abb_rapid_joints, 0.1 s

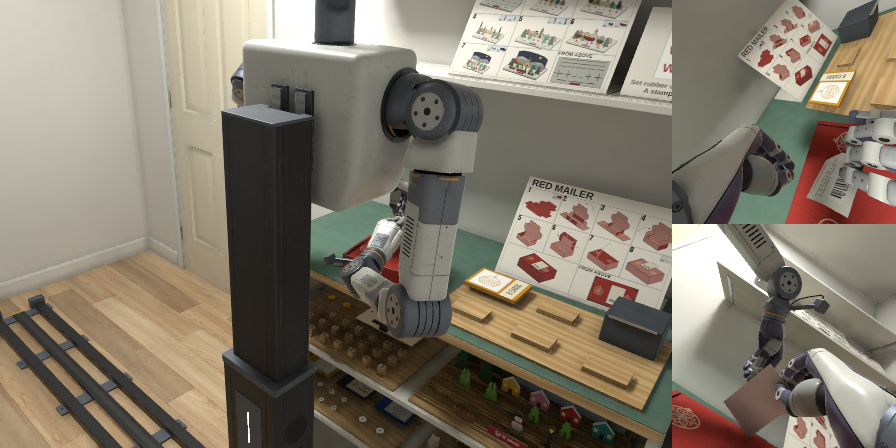R joints -11 7 -57 86 53 58 -59, 388 60 1016, 93 15 -34, 34 6 94, 0, tips 22 51 120, 22 62 125, 4 57 122, -13 73 122, -32 91 109. L joints 42 46 -72 116 30 -58 41, 473 107 1022, 0 0 -100, -85 52 0, 0, tips 15 -41 124, 21 -51 126, 4 -49 126, -12 -51 122, -28 -53 109. Torso joints 924. Base. Camera -679 -656 1590, 69 60 -40, 67 -74 4
T_ROB_R: MoveAbsJ [-11.0,6.8,-56.6,86.4,52.7,57.9,-59.4], vmax, fine, tool0;
T_ROB_R: g_MoveTo 0.0;
T_ROB_R: Set_thumb [21.6,51.5,119.9];
T_ROB_R: Set_index [21.6,62.0,124.6];
T_ROB_R: Set_middle [4.4,57.4,121.8];
T_ROB_R: Set_ring [-12.8,72.8,121.8];
T_ROB_R: Set_little [-32.0,91.5,108.7];
T_ROB_L: MoveAbsJ [42.1,45.8,-71.6,115.6,30.2,-58.0,40.9], vmax, fine, tool0;
T_ROB_L: g_MoveTo 0.0;
T_ROB_L: Set_thumb [14.7,-41.3,124.1];
T_ROB_L: Set_index [21.4,-51.3,125.7];
T_ROB_L: Set_middle [3.8,-49.2,125.5];
T_ROB_L: Set_ring [-12.4,-50.8,121.6];
T_ROB_L: Set_little [-27.7,-52.9,109.5];
Set_torso [924.2];
Set_base [0.0,0.0,0.0];

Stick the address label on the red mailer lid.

T_ROB_R: MoveAbsJ [-9.9,9.6,-57.2,88.8,53.7,54.1,-63.5], vmax, fine, tool0;
T_ROB_R: Set_thumb [21.3,56.7,117.3];
T_ROB_R: Set_index [21.7,54.5,121.3];
T_ROB_R: Set_middle [4.6,55.8,121.1];
T_ROB_R: Set_ring [-12.9,72.7,121.8];
T_ROB_R: Set_little [-31.8,92.7,108.6];
T_ROB_L: MoveAbsJ [44.9,46.7,-73.4,113.6,37.1,-53.1,31.7], vmax, fine, tool0;
T_ROB_L: Set_thumb [15.4,-44.0,123.4];
T_ROB_L: Set_index [21.2,-48.8,124.7];
T_ROB_L: Set_middle [3.7,-49.3,124.4];
T_ROB_L: Set_ring [-12.4,-50.7,121.6];
T_ROB_L: Set_little [-27.6,-52.9,109.5];
